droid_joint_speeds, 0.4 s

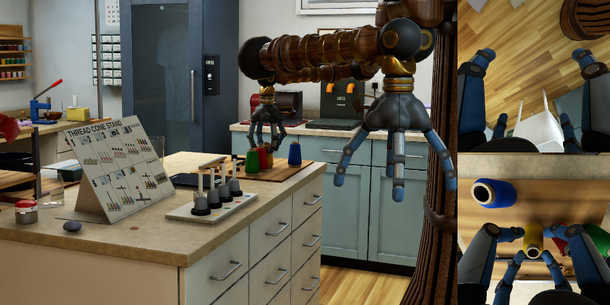R joints 81 76 -98 110 74 -87 -3, 564 -491 954, 0 0 -100, 84 54 0, 59, tips 0 -39 179, 39 0 179, 0 39 179, -39 0 179. L joints 27 84 86 119 -87 -96 -55, 150 746 1099, 0 0 -100, 0 -100 0, 195, tips 0 110 179, 110 0 179, 0 -110 179, -110 0 179. Torso joints 404. Base. Camera 248 2052 1376, 18 -97 -17, -98 -18 0

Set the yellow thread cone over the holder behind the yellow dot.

[0.00, -0.02, -0.01, -0.02, -0.02, 0.01, -0.01, 0.72, 0.000, 0.008, 0.000, -0.008, 0.000, 0.000, 0.000, -0.009, 0.000, 0.008, 0.000, 0.000, 0.00, 0.00, 0.00, 0.00, 0.00, 0.00, 0.00, 0.00, 0.000, 0.000, 0.000, 0.000, 0.000, 0.000, 0.000, 0.000, 0.000, 0.000, 0.000, 0.000, 0.000, 0.000, 0.000, 0.000]
